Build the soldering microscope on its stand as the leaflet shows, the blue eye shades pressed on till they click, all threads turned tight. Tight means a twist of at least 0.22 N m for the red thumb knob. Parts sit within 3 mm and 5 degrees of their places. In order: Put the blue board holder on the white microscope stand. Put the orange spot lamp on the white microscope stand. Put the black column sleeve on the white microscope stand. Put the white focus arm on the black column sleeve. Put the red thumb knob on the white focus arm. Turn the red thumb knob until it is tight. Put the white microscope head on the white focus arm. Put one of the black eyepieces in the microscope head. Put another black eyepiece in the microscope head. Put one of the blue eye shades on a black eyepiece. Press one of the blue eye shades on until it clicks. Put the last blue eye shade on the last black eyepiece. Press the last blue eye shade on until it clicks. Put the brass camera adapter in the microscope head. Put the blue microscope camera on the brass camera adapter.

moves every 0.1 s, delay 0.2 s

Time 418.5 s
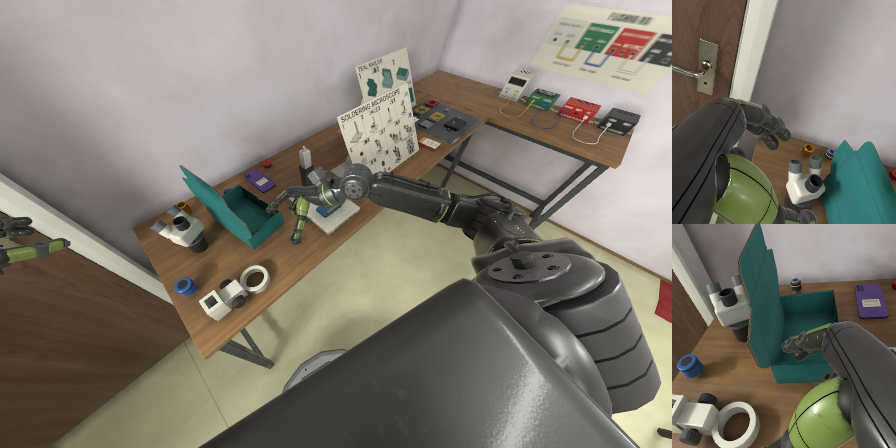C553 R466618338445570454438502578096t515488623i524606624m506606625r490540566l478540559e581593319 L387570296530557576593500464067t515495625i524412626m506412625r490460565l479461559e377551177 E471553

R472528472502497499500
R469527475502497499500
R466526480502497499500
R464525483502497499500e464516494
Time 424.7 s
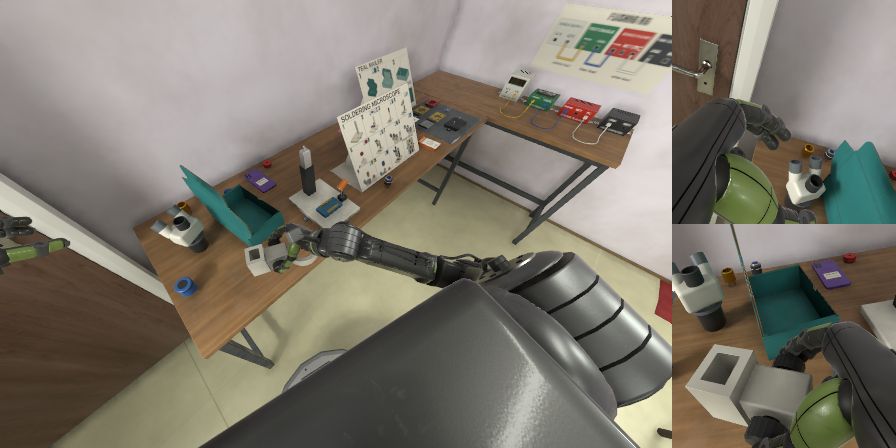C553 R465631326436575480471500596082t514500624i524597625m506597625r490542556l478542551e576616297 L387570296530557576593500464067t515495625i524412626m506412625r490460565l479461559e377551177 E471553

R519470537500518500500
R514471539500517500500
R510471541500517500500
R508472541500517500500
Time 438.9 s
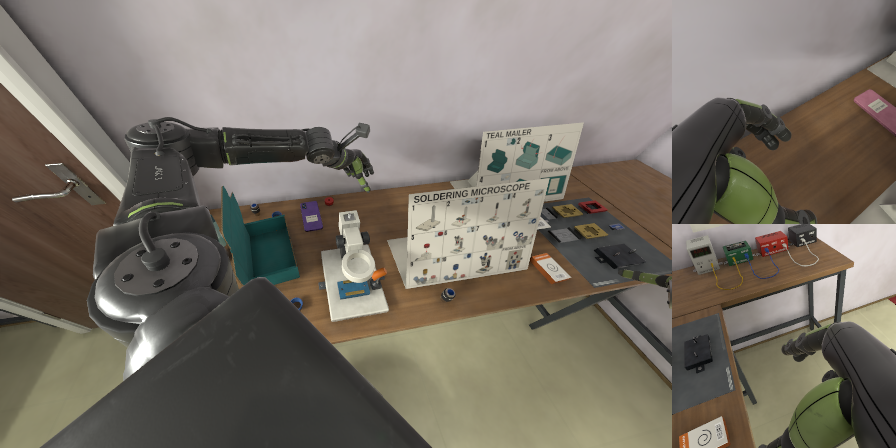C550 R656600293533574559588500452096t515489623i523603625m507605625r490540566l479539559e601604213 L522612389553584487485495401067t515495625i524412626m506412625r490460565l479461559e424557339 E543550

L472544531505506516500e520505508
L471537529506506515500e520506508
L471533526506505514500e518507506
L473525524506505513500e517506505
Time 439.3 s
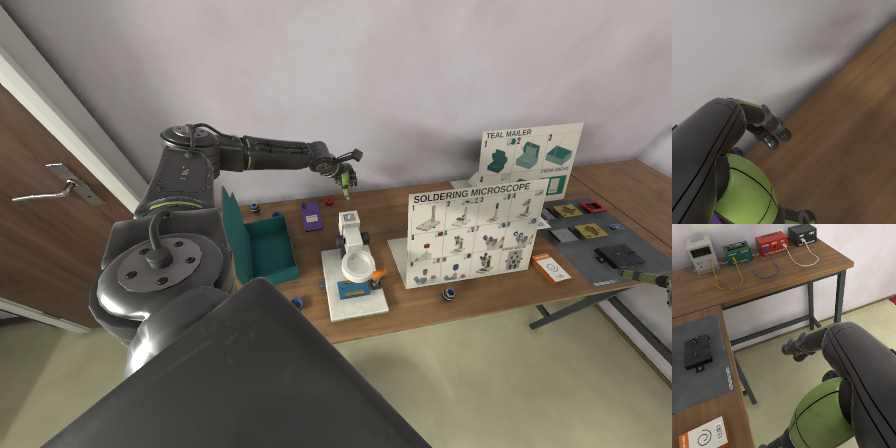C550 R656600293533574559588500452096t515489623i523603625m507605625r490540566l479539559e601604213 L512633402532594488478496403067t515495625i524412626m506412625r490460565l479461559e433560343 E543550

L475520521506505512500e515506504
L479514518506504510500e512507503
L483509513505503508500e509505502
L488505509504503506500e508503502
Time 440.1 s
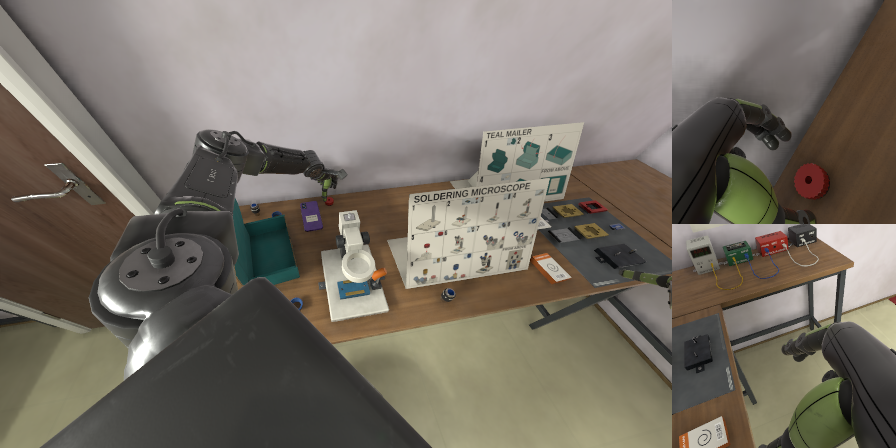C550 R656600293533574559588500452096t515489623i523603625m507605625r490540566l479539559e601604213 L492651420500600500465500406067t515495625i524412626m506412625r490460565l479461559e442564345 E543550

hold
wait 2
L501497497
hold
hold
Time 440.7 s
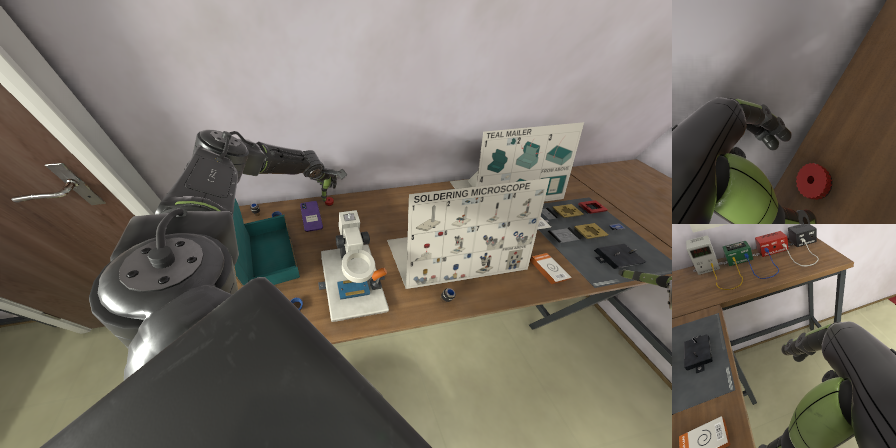C550 R656600293533574559588500452096t515489623i523603625m507605625r490540566l479539559e601604213 L491651421500600501465500406067t515495625i524412626m506412625r490460565l479461559e442564345 E543550

hold
L500507499t500496500i500504500m500505500
L501516499
L502519498i500505500m500505500
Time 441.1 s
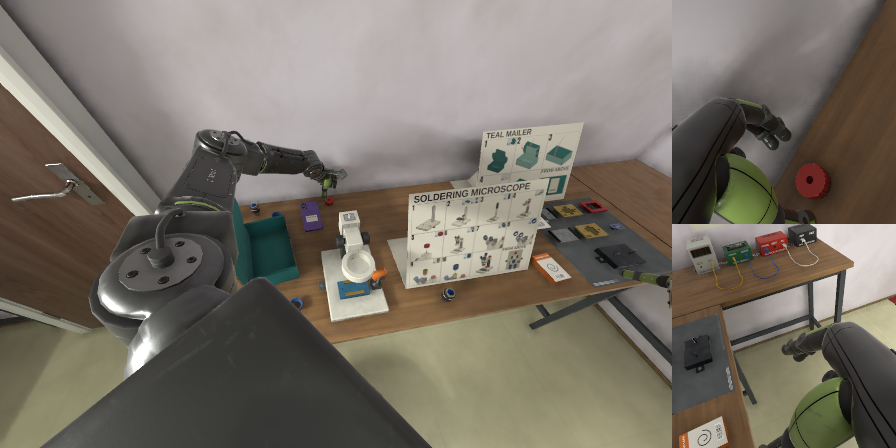C550 R656600293533574559588500452096t515489623i523603625m507605625r490540566l479539559e601604213 L492651420500600501466501406067t515494625i524412626m506412625r490460565l479461559e442564345 E543550

L502518498t500497500i500505500m500505500
L501515499501500501500t500497500i500505500m500505500
L500512499t500497500i500505500m500505500
L500506498t500496500i500505500m500505500
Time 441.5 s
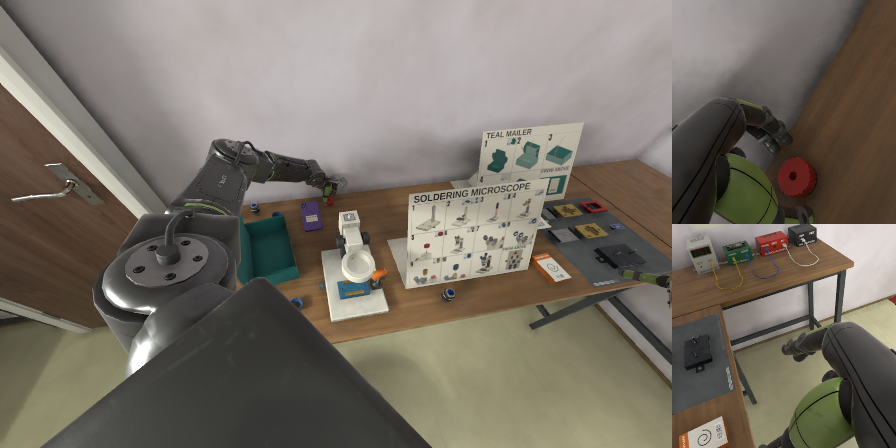C550 R656600293533574559588500452096t515489623i523603625m507605625r490540566l479539559e601604213 L492659420500600500465500406057t515490625i524418626m506418625r490460565l479461559e446569345 E543550

Lt500496500i500505500m500505500
Lt500496500i500505500m500505500
Lt500495500i500506500m500505500
Lt499495500i500506500m500505500
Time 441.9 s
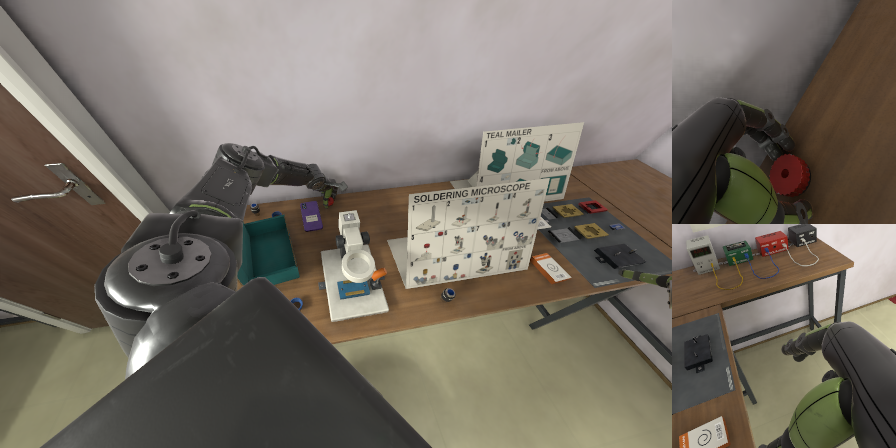C550 R656600293533574559588500452096t515489623i523603625m507605625r490540566l479539559e601604213 L492663420499600501465501406045t515485625i524425626m506426625r490460565l479461559e448571345 E543550

Lt499495500i500506500m500505500
Lt500495500i500506500m500505500
Lt500494500i500506500m500503500
Lt500497499i500501499m500501499
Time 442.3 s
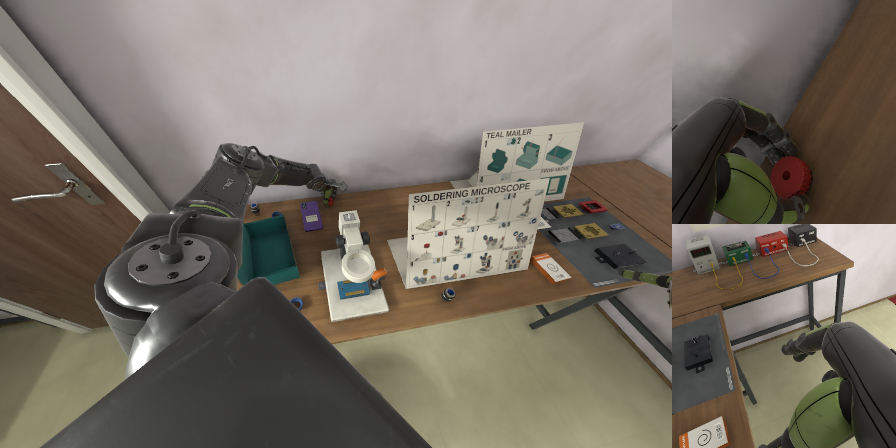C550 R656600293533574559588500452096t515489623i523603625m507605625r490540566l479539559e601604213 L492663420499600501465501406033t515480625i524433626m506432626r490460565l479461559e448571345 E543550

Lt501491498i499503499m500504498
Lt501485497i499506498m500507497r500500497l501500498
Lt501482496i499508498m500509497
L500496498t501483496r500500497l501500497
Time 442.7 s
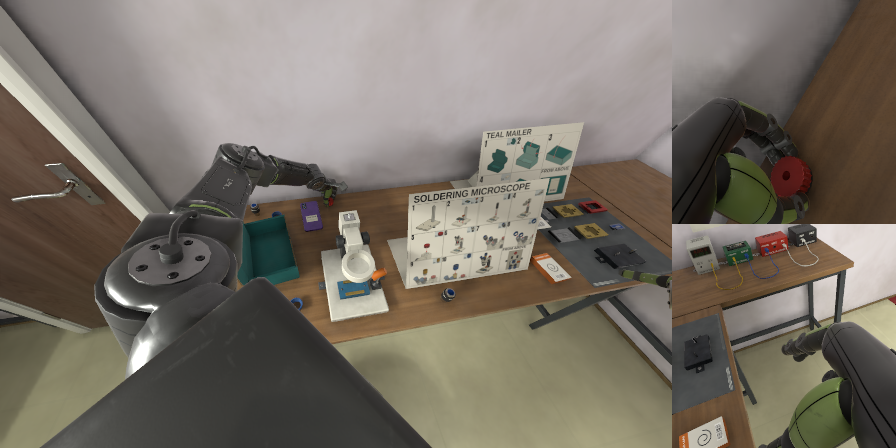C550 R656600293533574559588500452096t515489623i523603625m507605625r490540566l479539559e601604213 L492663420499600501465501406031t515479625i524434625m506432625r490460565l479461559e448571345 E543550

L501487496499500500500i498509497r500500497
L502475493498499500500m499509497l500500497
L507468483495496499500i498509498r500500497e486478501
L512465473491494498500
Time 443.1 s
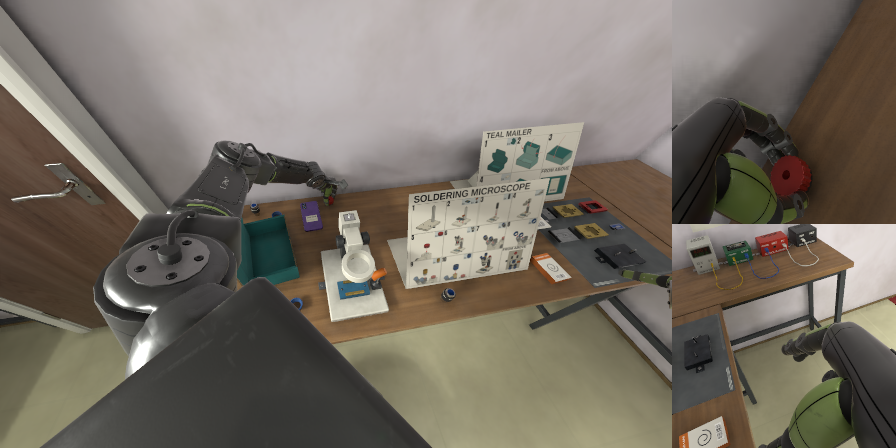C550 R656600293533574559588500452096t515489623i523603625m507605625r490540566l479539559e601604212 L492660420499600500466500406029t515478624i524434625m507433625r491460561l479461556e447570345 E543550

L514464466488493499500r499499497l500499498
L515464463488492499500
L516464462489492500500
L515465462490493501500r500499499l500499499
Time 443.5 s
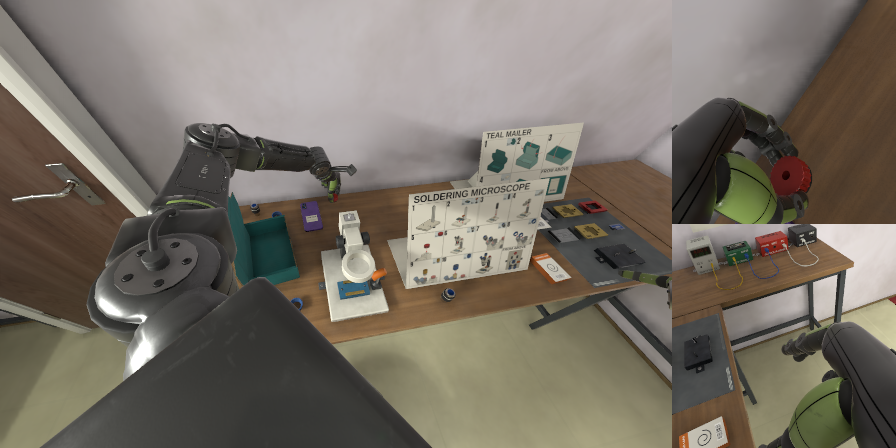C550 R656600293533574559588500452096t515489623i523603625m507605625r490540566l479539559e601604212 L498645408502599486475487404029t515478624i523434626m506433625r490460558l479460553e440561345 E543550

L514463462492494502500
L512463462494493503500e497485500
L511462461496493504500r500499499l500499499e499485499
L509462461498493504500e499486499
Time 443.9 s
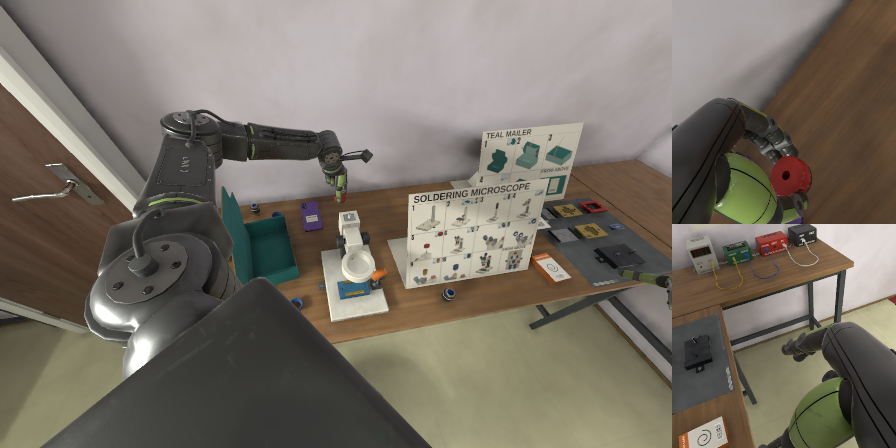C550 R656600293533574559588500452096t515489623i523603625m507605625r490540566l479539559e601604213 L504630391503597475485475404029t515478624i523434626m506433625r490459557l478459552e435555344 E543550

L507462461501493504500
L506461461503493505500
L504460461506492504500
L503459462508492503500
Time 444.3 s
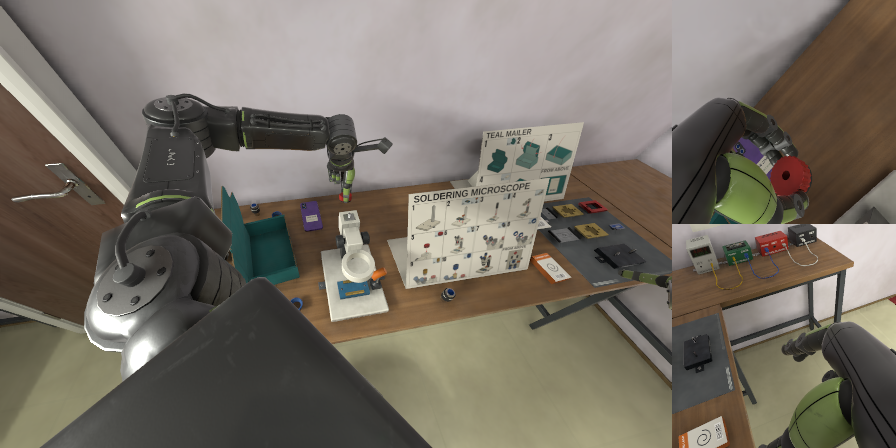C550 R656600293533574559588500452096t515489623i523603625m507605625r490540566l479539559e601604213 L508613375501597475498475403029t515478624i523434626m506433625r490458556l478458551e433548343 E543550

L501458462511492502500
L500463463513492501500
L500486469512493501500t500484496r500499500
L500512478508495501500e517498505
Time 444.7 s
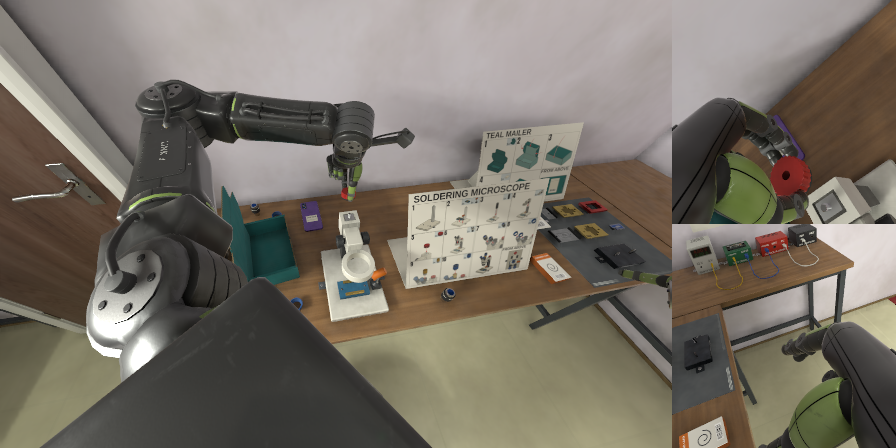C550 R656600293533574559588500452096t515489623i523603625m507605625r490540566l479539559e601604213 L509596359500599490510490401029t515478624i523434626m506433625r490458556l478458551e434543343 E543550

L500522488504497500500
L500520495501499500500
L499511498
L499502499
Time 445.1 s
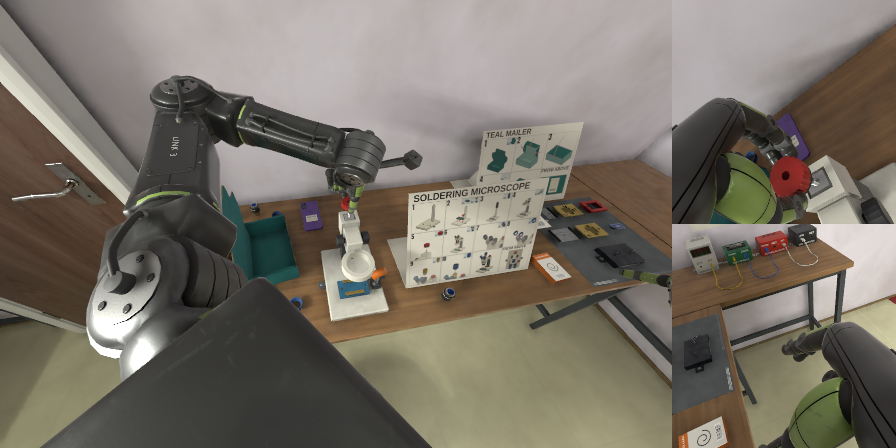C550 R656600293532574559588500452096t515489623i523603625m507605625r490540566l479539559e601604213 L509600352500600501517501402029t514478624i523435626m506433625r490457556l478458551e439542345 E543550

hold
hold
L501499499
L504499501500501500500 B498500502
L509499503500502500500 B495499506
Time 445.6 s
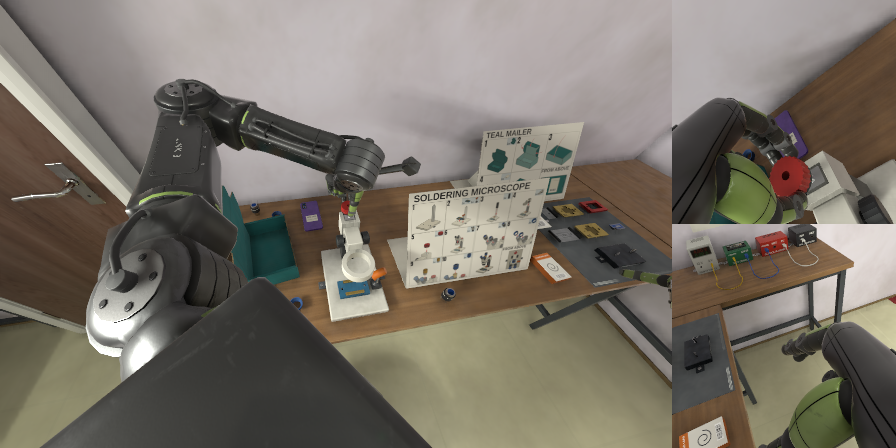C550 R656600293533574559588500452096t515489623i523603625m507605625r490540566l479539559e601604213 L509602352499600500517500401029t514478624i523435626m506433625r490457556l478458551e440543346 E543550

L513499504500502500500 B492499511
L517498505500502499500 B489498514
L520498506501503499500 B487498515
L521498506501504500500 B487498516
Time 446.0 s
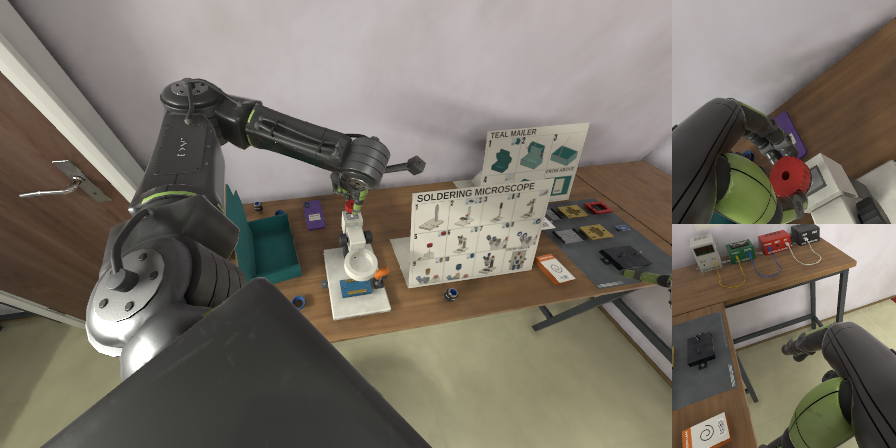C550 R656600293532574559588500452096t515489623i523603625m507605625r490540566l479539559e601604212 L512602353499600500515500401029t514478624i523435626m506433625r490457556l478458551e443543346 E543550

L520499506500503500500 B489498515
L516499505500502500500 B491498512
L512499504500502500500 B493499509
L507499501
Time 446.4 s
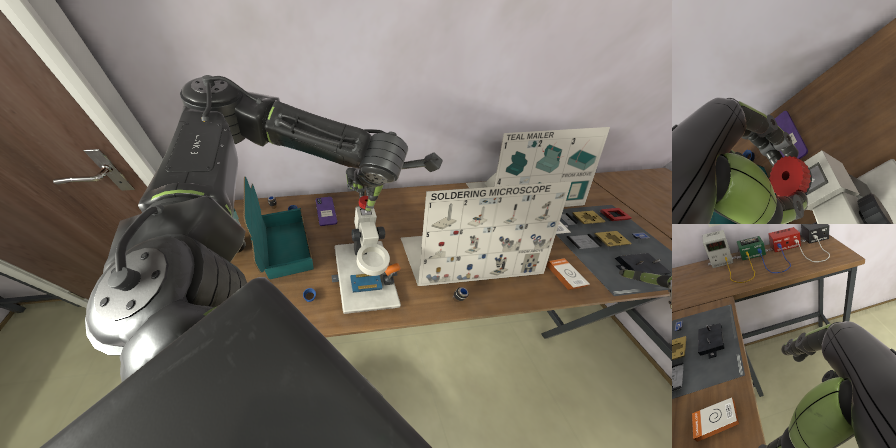C550 R656600293533574559588500452096t515489623i523603625m507605625r490540566l479539559e601604213 L520602357500600500511500401029t514478624i523435626m506433625r490457556l478458551e450543347 E543550

hold
hold
hold
hold
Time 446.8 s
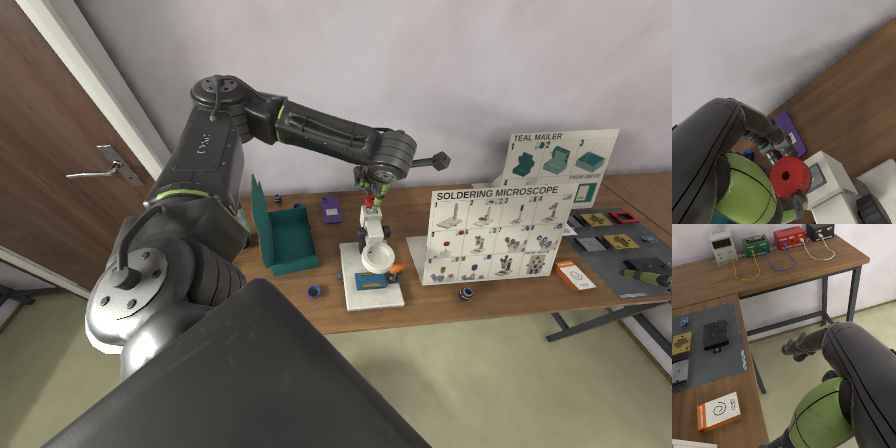C550 R657600293533574559588500452096t515489623i523603625m507605625r490540566l479539559e601604213 L525602358499600500509500400029t514478624i523435626m506433625r490457556l478458551e453543349 E543550

L499499498
L500504500500500498500
L501509501500500497500
L500509501
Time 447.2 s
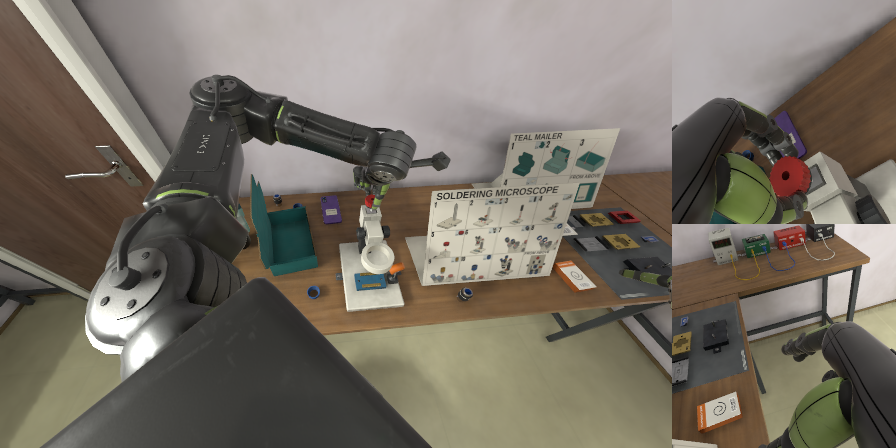C550 R656600293532574559588500452096t515489623i523603625m507605625r490540566l479539559e601604213 L525602358500600500509500400029t514478624i523435626m506433625r490457556l478458551e453543348 E543550

L500507500500500499500
L500503500
L499502499m500507498
hold
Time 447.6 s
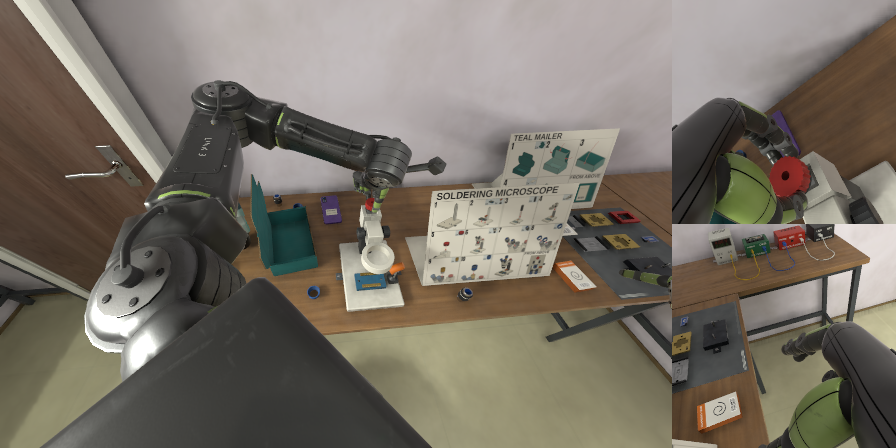C550 R656600293532574559588500452096t515489623i523603625m507605625r490540566l479539559e601604213 L525606359503600500509500400029t514479624i523435625m506434625r490457556l478458551e452545348 E543550

hold
L499497499
L499493498500500500500
hold
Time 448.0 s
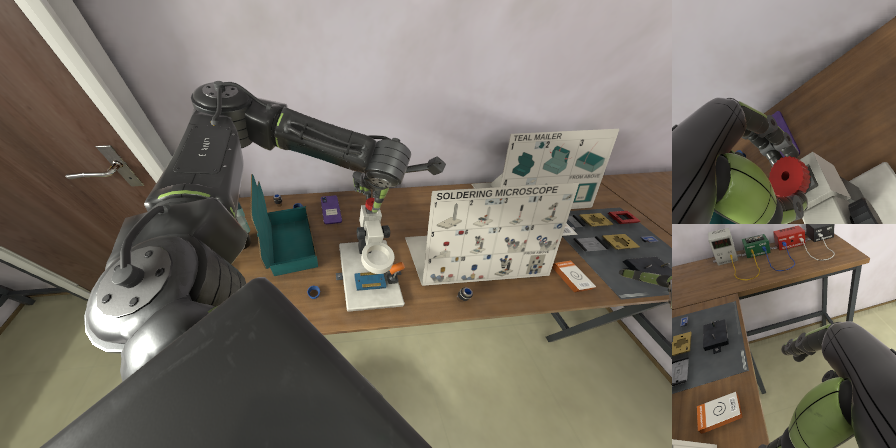C550 R656600293532574559588500452096t515489623i523603625m507605625r490540566l479539559e601604213 L525606359503600500509500400029t514479624i523435625m506434625r490457556l478458551e452545349 E543550

hold
hold
L500500499
L500502500499500501500
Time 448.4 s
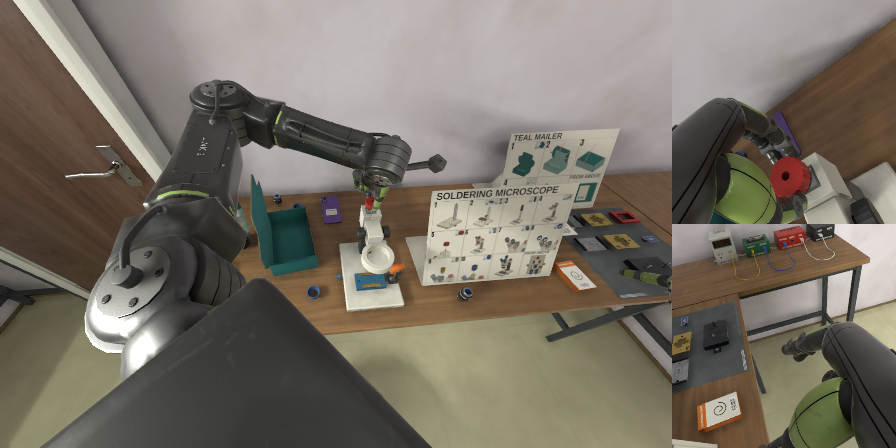C550 R656600293532574559588500452096t515489623i523603625m507605625r490540566l479539559e601604213 L525605358503600500509500400029t514478624i523435626m506433625r490457556l478458551e452544348 E543550

L500504500
L500503500
hold
L499500499
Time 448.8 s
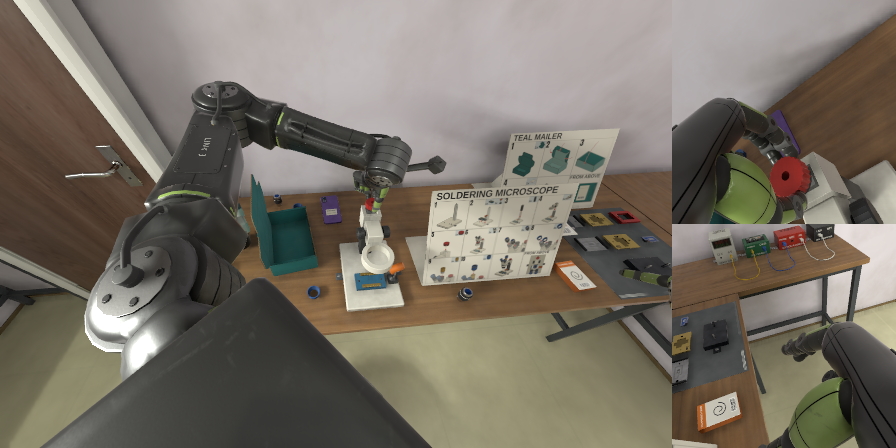C550 R656600293532574559588500452096t515489623i523603625m507605625r490540566l479539559e601604213 L525606359502600499509499400029t514478624i523435626m506433625r490457556l478458551e452545348 E543550

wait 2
L500499498
hold
L500500499
L500501499
L500503499
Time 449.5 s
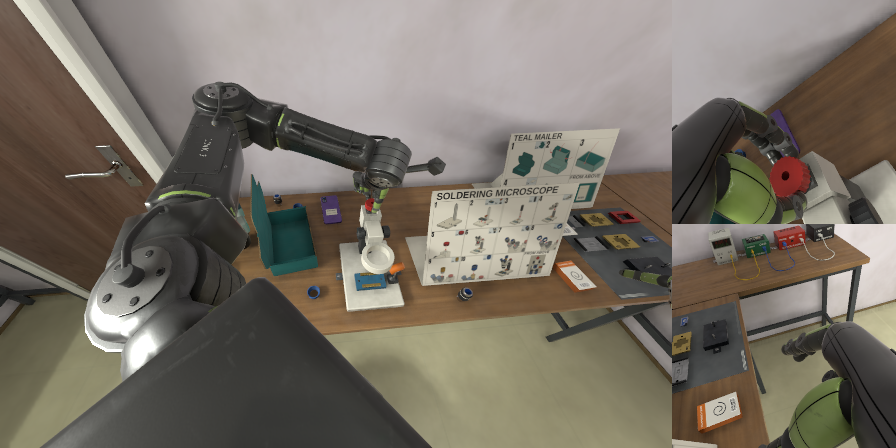C550 R656600293533574559588500452096t515489623i523603625m507605625r490540566l479539559e601604213 L525607359502600499509499400029t514478624i523435626m506433625r490457556l478458551e452545348 E543550

L500503499
L500502499
hold
hold
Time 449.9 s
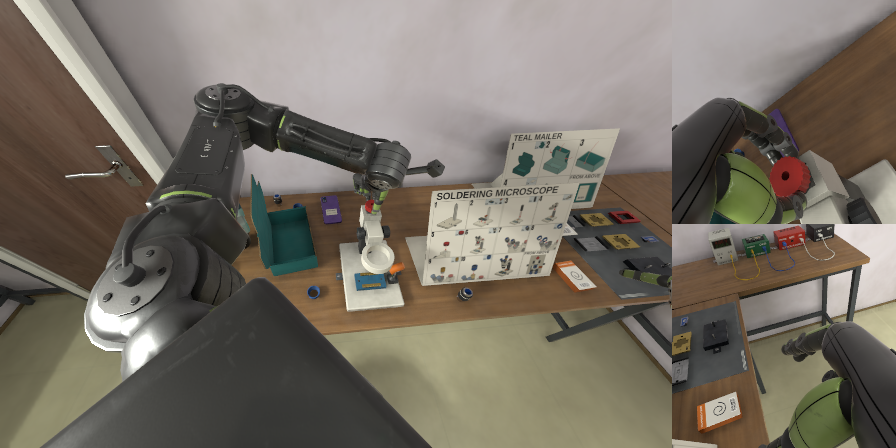C550 R656600293533574559588500452096t515489623i523603625m507605625r490540566l479539559e601604213 L525608359502600499509499400029t514478624i523435626m506433625r490457556l478458551e452546348 E543550

L500499498498522500500t501487498i499507498m500506498
L501499498497544500500t500496499i500502499m500502499e459501492
L500499497499551500500t501500500i500499500m501500500
L500499497500550500500m500500501
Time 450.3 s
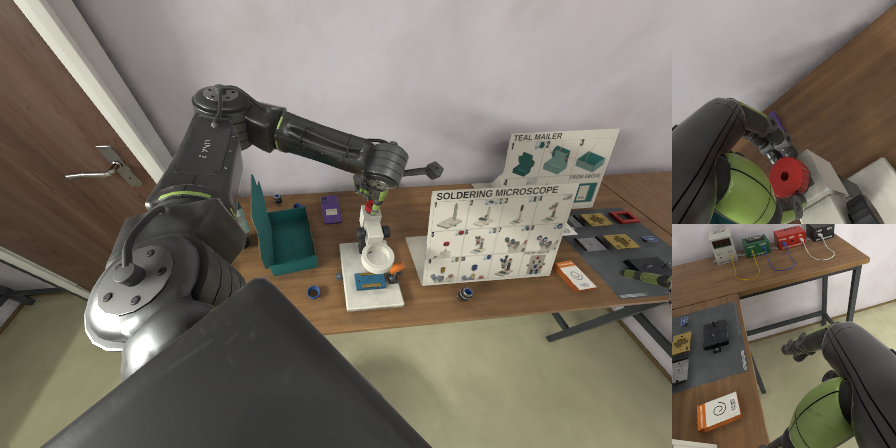C550 R656600293532574559588500452096t515489623i523603625m507605625r490540566l479539559e601604213 L525608359501600498495498400029t513478624i523435626m506433625r490457556l478458551e448546348 E543550

L501499497500546500500t500499500i500501500m500501500e473501490
L501499497500542500500
L500499497500539499500
L499500498499538499500e495499497
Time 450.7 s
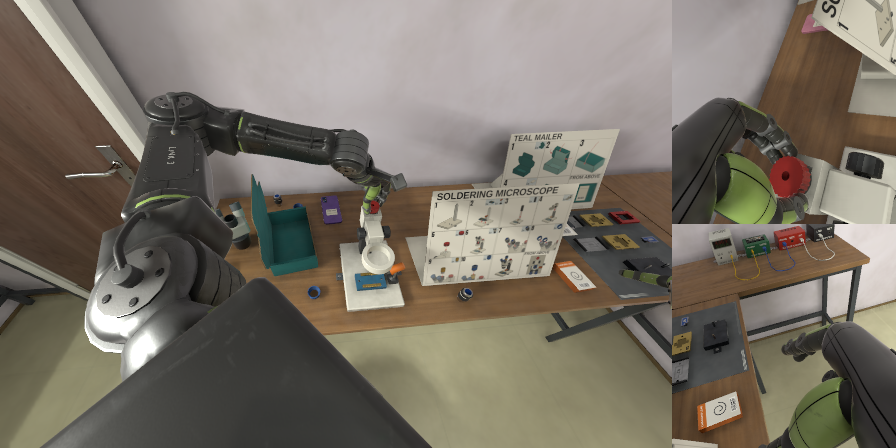C550 R656600293533574559588500452096t515489623i523603625m507605625r490540566l479539559e601604213 L526608358499600497434497425032t514480624i523433626m506432626r490457556l478458551e433547343 E543550

L499499498499537500500
L499498499500537500500t498498499
L500499499500538500500t498497499e514500506
L500499498500539500500t497497499
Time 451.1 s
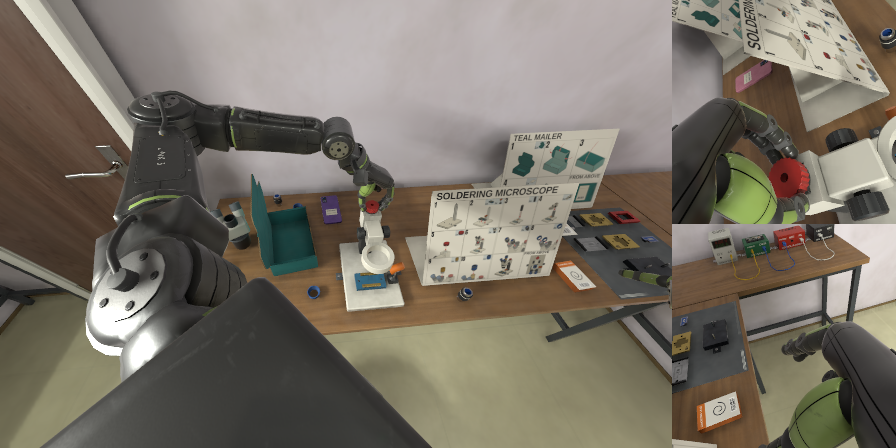C550 R656600293532574559588500452096t515489623i523603625m507605625r490540566l479539559e601604213 L526608358498600498402497481032t515480624i524434626m506432625r490457556l478458551e430547342 E543550

L499499497500543500500t500497500i500501500r500503510l501503509
L499499498500548500500t501493499i500503499m500503499r500503509l501503508
L499499498500551501500t501488498i499506498m500505498r500501504l501501503e540502511
L499499498500551501500t500487498i499507498m500505498r500500497l501499497
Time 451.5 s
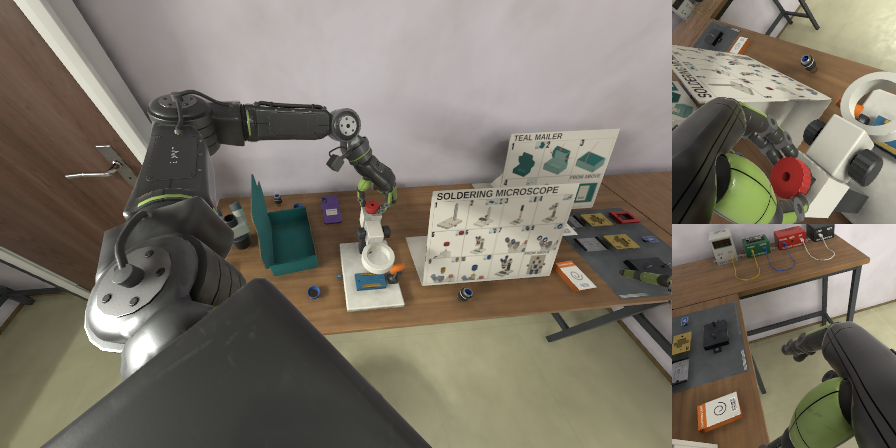C550 R656600293533574559588500452096t515489623i523603625m507605625r490540566l479539559e601604213 L525608358497600501408497540032t514480624i524434626m506432625r490459559l478460553e437548345 E543550

L499498498500552501500t499489498
L499498499500552501500r500500497l500500498e546500504
L499498499501552501500t498491499i499506499r500500497l500500498
L499498500501552501500t498492499i499505499m500504499l500500498e542496499
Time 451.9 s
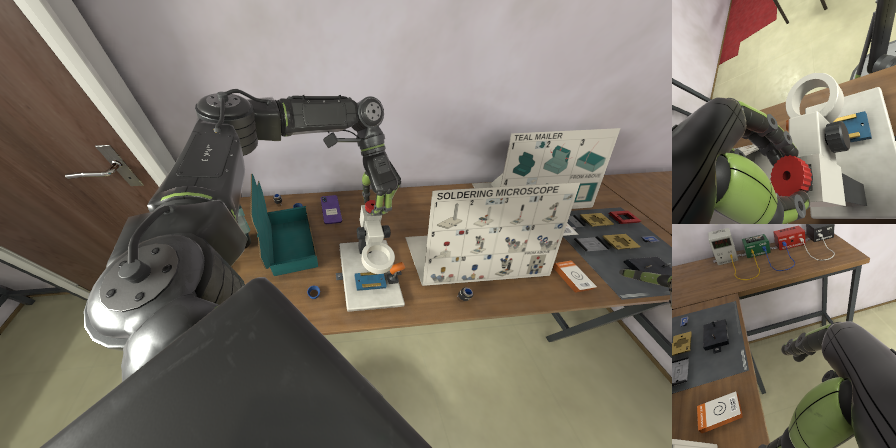C550 R656600293533574559588500452096t515489623i523603625m507605625r490540566l479539559e601604213 L525608358499600503463497593030t516479624i524434625m506433625r490460561l479460555e454549349 E543550

L499498500501552501500t498493499m500504499r500499498l500499498
L499498500501550501500t497495499i500504499m500502499
L500498500501532502500t497497499r499498500
L500498499501512502500t498498499i500503499m500502499r499499501l500500501
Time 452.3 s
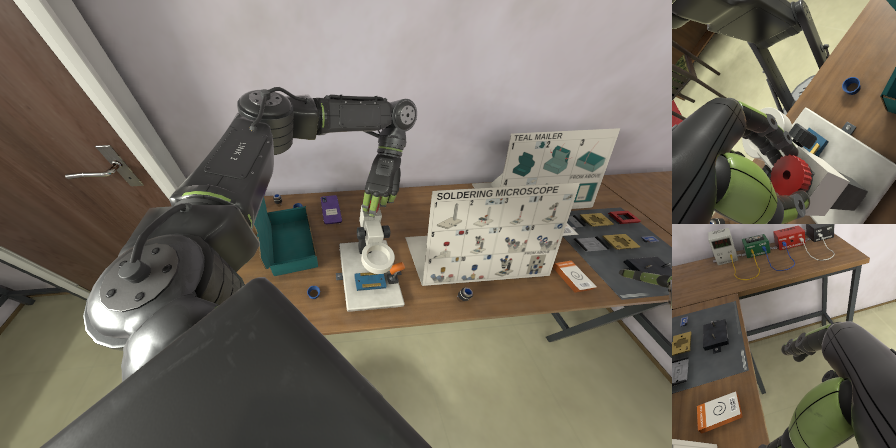C550 R656600293533574559588500452096t515489623i523603625m507605625r490540566l479539559e601604213 L524608358502600504539496592030t516478624i524434626m506433625r491460558l479460553e470548349 E543550

L500498499t498498500m500502500r500500502l500500502
Lt498496500i499504499m500503500r500500502l500500502
Lt499495499m500503499r500500501
L502497499499500501500t500498499i500502499m500501499r500500499l500500499
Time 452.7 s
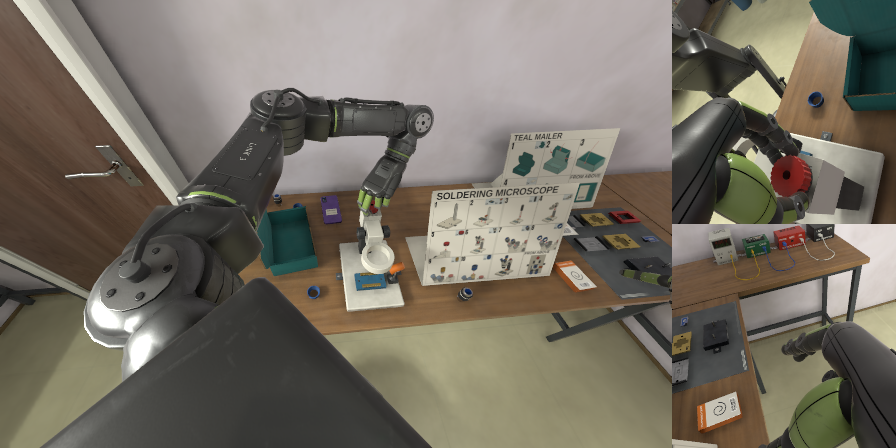C550 R656600293533574559588500452096t515489623i523603625m507605625r490540566l479539559e601604213 L524608358502600503564496577031t515479624i524433626m506432626r490459559l478460554e474548348 E543550

L503496499497499501500t500501500i500499500m500499500
L502496499t500504500i500497500m500497500
R500499499 L501497499500498501500t500506500i500496500m500496500
L500498499500495501500t500504500i499491499m500493499r500500502l501501502
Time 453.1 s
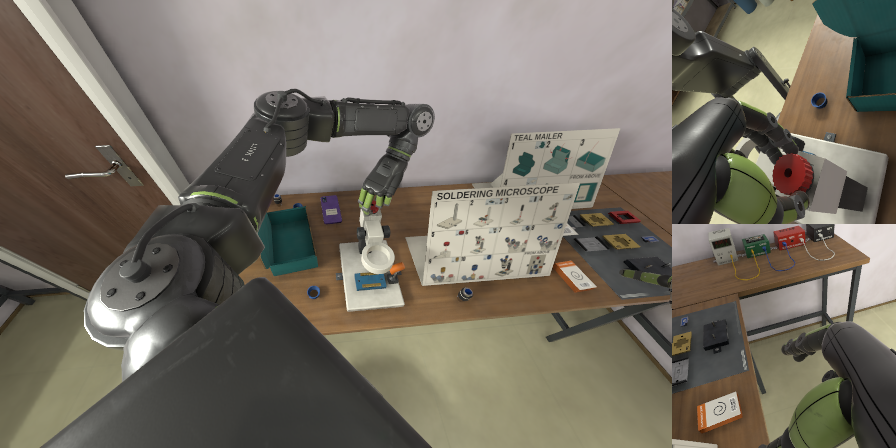C550 R656600293533574559588500452096t515489623i523603625m507605625r490540566l479539559e601604213 L525608358502600501563499577033t515479624i525431626m506430626r490459559l478460553e476548348 E543550

L499499499500491500500i499492499r500500503l501502503e499498500
L498499499500474500500i499496500m500497500r500500504l501502503
L499499499500456500500l500501502
L498500499500447500500i500502500r500500502l500500502e466503503
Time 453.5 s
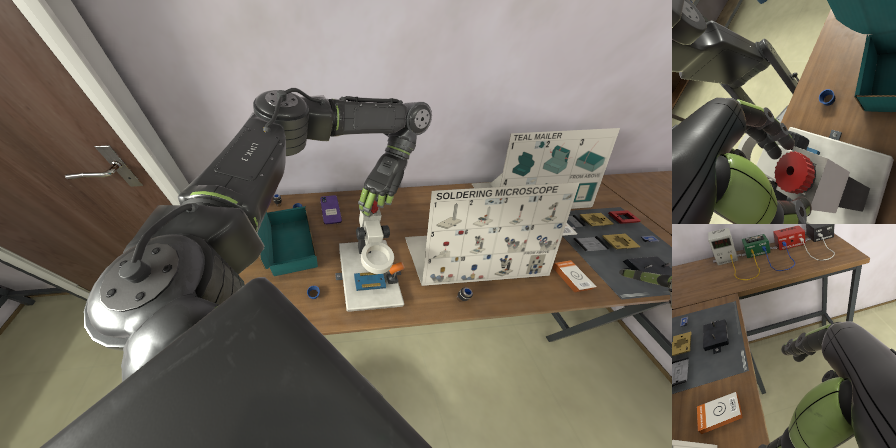C550 R656600293532574559588500452096t515489623i523603625m507605625r490540566l479539559e601604213 L525608358501600500553499585046t515484624i524422625m506423625r490459561l479461556e475548348 E543550

L498499498500445499500r500500502
L499498498500445499500l500500501
L499499498499445499500r500500502l500500501e451501495
L499499498500445499500r500501501
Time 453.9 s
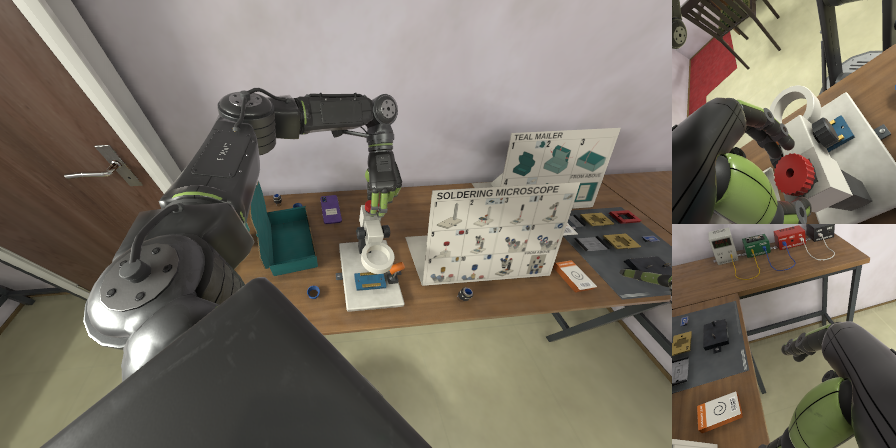C550 R656600293532574559588500452096t515489623i523603625m507605625r490540566l479539559e601604213 L525607358501600501476499597046t515484624i524423625m506423625r490459564l479462558e460549349 E543550

L500499498500445499500r500501501l501499501
L500499498500450499500e463496488
L500498498500457499500e472491489
L500498498500461499500
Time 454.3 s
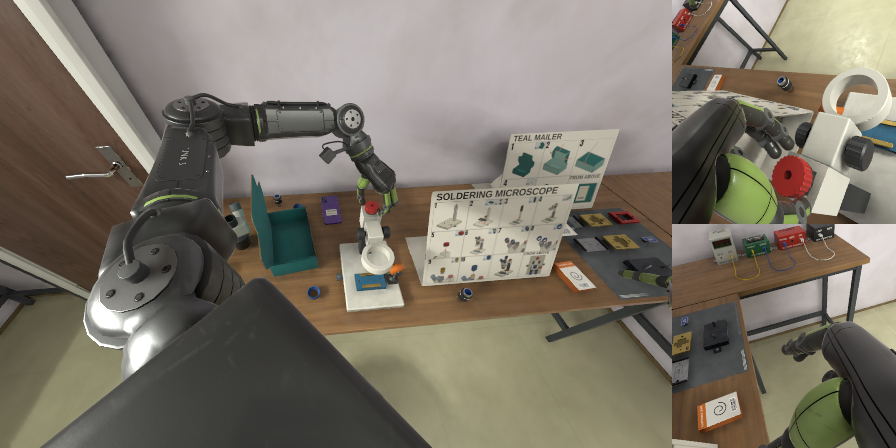C550 R656600293533574559588500452096t515489623i523603625m507605625r490540566l479539559e601604213 L525608358500600500412500548046t515484624i524423625m506423625r490460566l479461559e439549346 E543550

L500499498500464499500
L500499498500466500500
L500499498500466500500
L500499499500465500500
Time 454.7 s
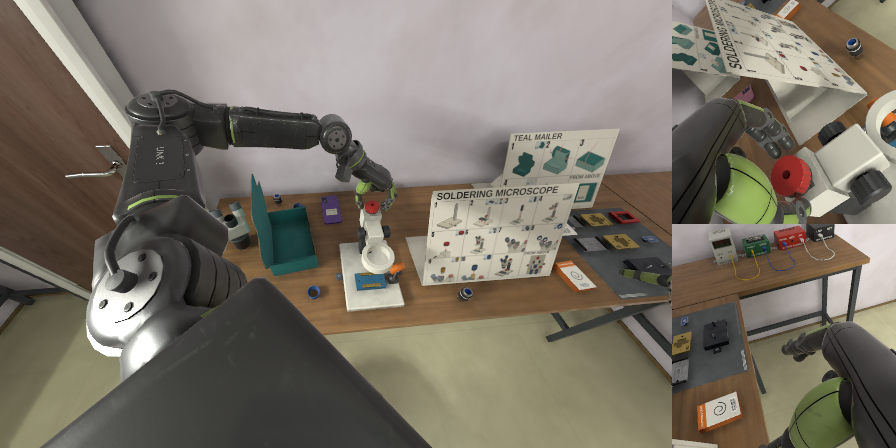C550 R656600293533574559588500452096t515489623i523603625m507605625r490540566l479539559e601604213 L525608358501600500400501492046t515484624i524423625m506423625r490460566l479461559e429546342 E543550

L501499499500465500500e506507504
L501498499500468499500e510513505
L500498500500480499500
hold
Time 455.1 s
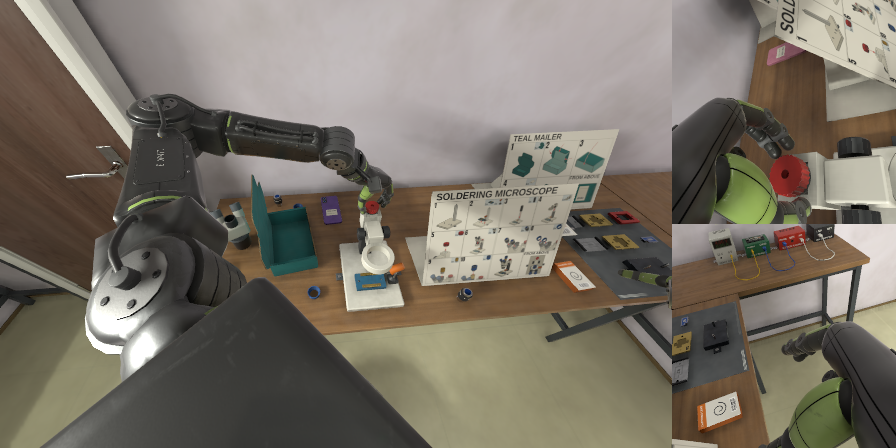C550 R656601293533574559588500452096t515489623i523603625m507605625r490540566l479539559e601605213 L525609358500600500417500444046t515484624i524423625m506423625r490460566l479461559e429548341 E543550

L500498499
hold
hold
hold
hold
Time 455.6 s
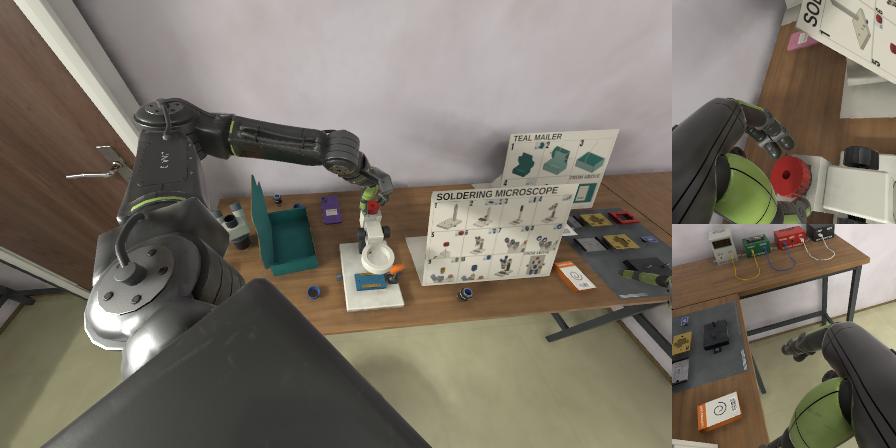C550 R656600293533574559588500452096t515489623i523603625m507605625r490540566l479539559e601604213 L525608358501600500424501435046t515484624i524423625m506423625r490460566l479461559e430549342 E543550

L499500499
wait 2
L500498499501496500500t500499500m500501500
L500498499500479500500t500495500i500504500m500505500e513506506
L500498499500460500500
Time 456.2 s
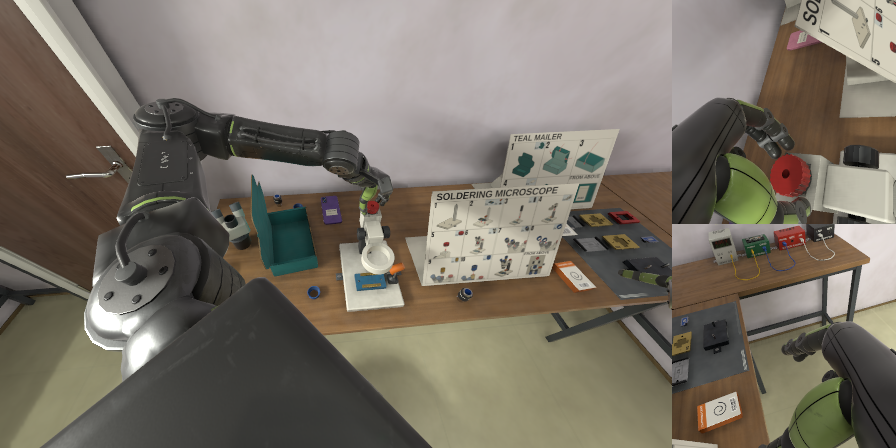C550 R656600293533574559588500452096t515489623i523603625m507605625r490540566l479539559e601604213 L525608358501600500424501435046t515484624i524423625m506423625r490460566l479461559e430549342 E543550

L501498499500451500500t500496500i500504500m500505500
L501498499501452500500t500496500i500504500m500505500
L501498499501468500500i500504500
L500498498500486500500t500499500i500501500m500501500
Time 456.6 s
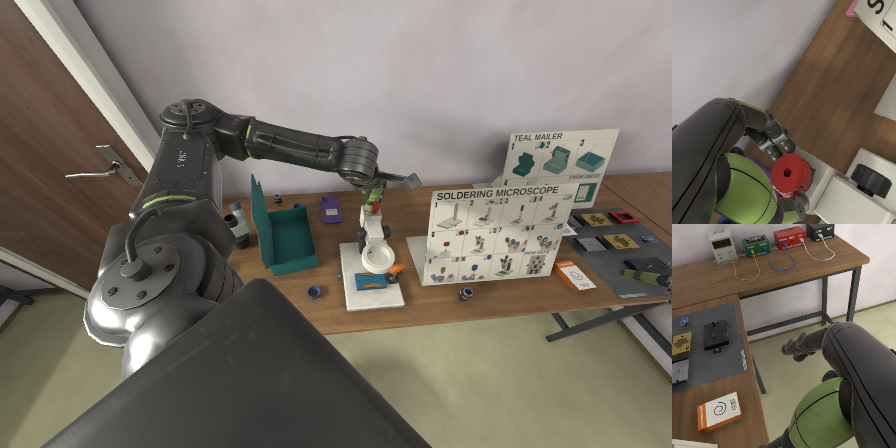C550 R657600293533574559588500452096t515489623i523603625m507605625r490540566l479539559e601604213 L525608358501600500457500410037t515480624i524427625m506427625r490460566l479461559e440551346 E543550

L499499498500498501500t500495499i500501500m500503499r500500499
L498499499500502501500t501488497i499504499m500507497r500500497l500500498
L499499499500505500500t501483495i499507498m500510496e497496499
L499498499500509500500t501484496r500500497l501500497
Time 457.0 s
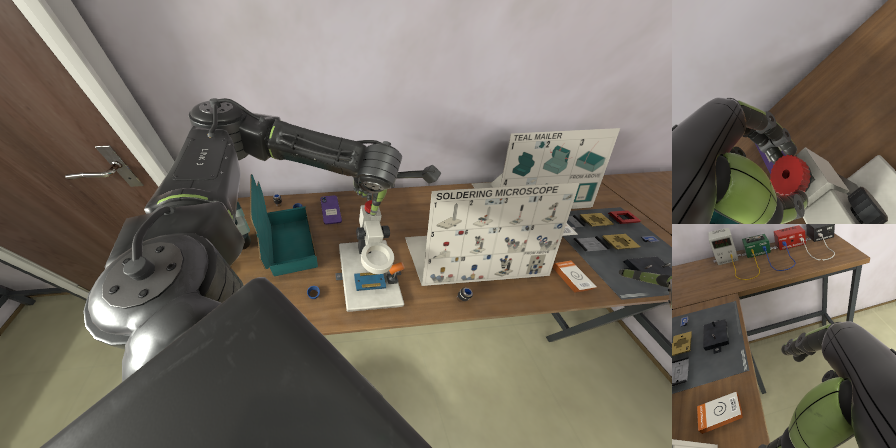C550 R656600293532574559588500452096t515489623i523603625m507605625r490540566l479539559e601604213 L525608358501600500494500400032t515477624i524430625m506429626r490460566l479461559e448551348 E543550

L500498499500526500500t500483496i499507499m500511497r500500497
L500499499500544500500r500500497l501500498
L499498498500548500500r500500497l500500498
L499499498500546500500t500483496r500500497l500500498
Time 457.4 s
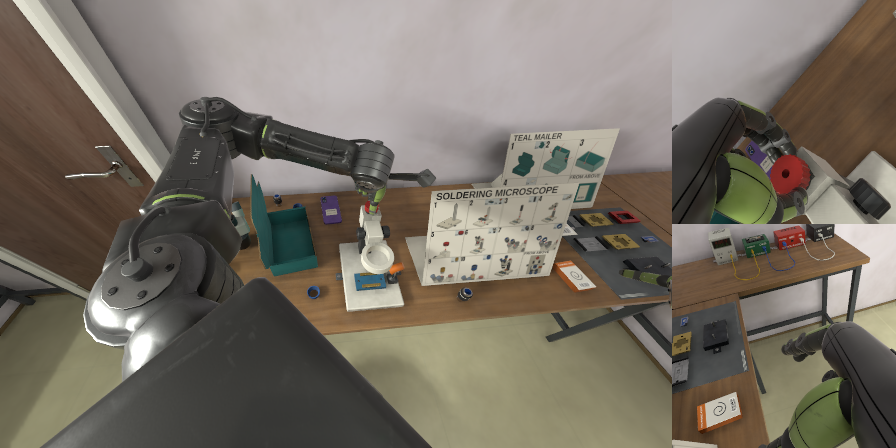C550 R656600293532574559588500452096t515489623i523603625m507605625r490540566l479539559e601604213 L525608358500600500473500404029t516475624i523432625m506431625r490460562l480461556e442551347 E543550

L500499499500543499500t499486496i500506498m499509497l500500498
Re500500502 L500499499500539499500t499488497i500505498m499508497r500499498l500499498e487497494
L500499499500536500500t499489497i500504499
L500499499500536500500t499487497l500499499
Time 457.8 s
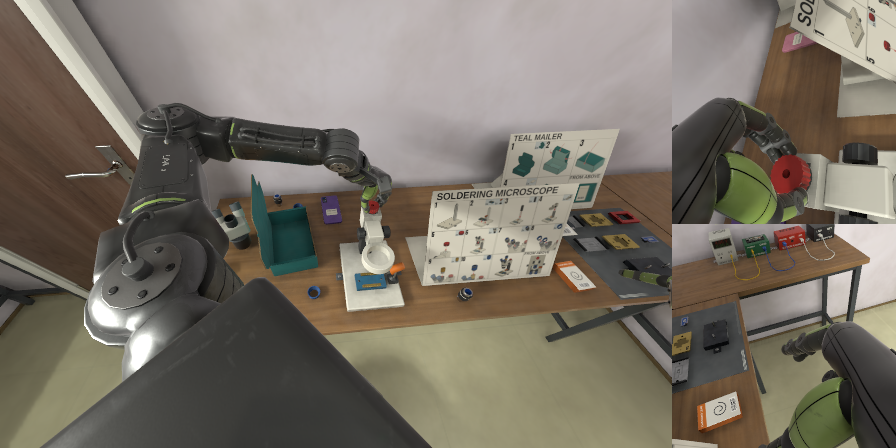C550 R656600293533574559588500452096t515489623i523603625m507605625r490540566l479539559e601604213 L525608358500600500417500444029t516475624i523432625m506431626r491460559l479461553e429552342 E543550

L500499499500536499500t499485496i499505499m500508497r499499499l500499499
L501498499500536499500t499484496
L501498499500539500500r499499499l500499499
L501498500500544500500t498484496r500499499
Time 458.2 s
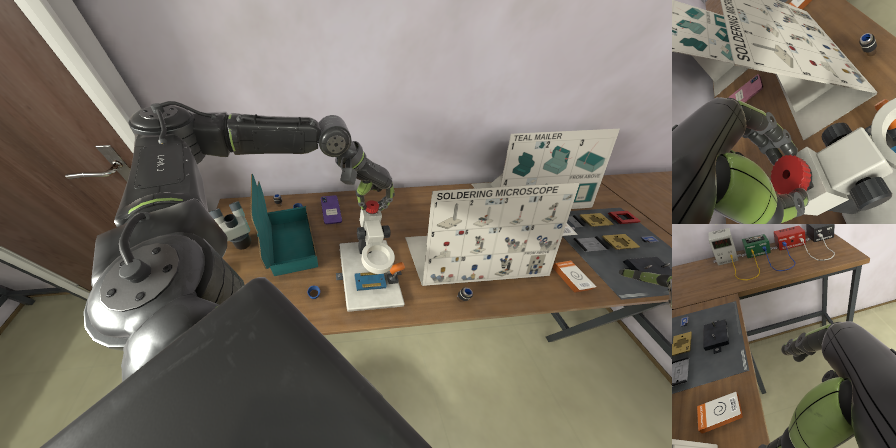C550 R656600293533574559588500452096t515489623i523603625m507605625r490540566l479539559e601604213 L525608358500600500401500489029t516476624i524432625m506431625r491459557l479459552e428551341 E543550

L502498500500547500500r500498499
L502498499500551500500
L502498499500554500500
L502498499500555501500e554500509
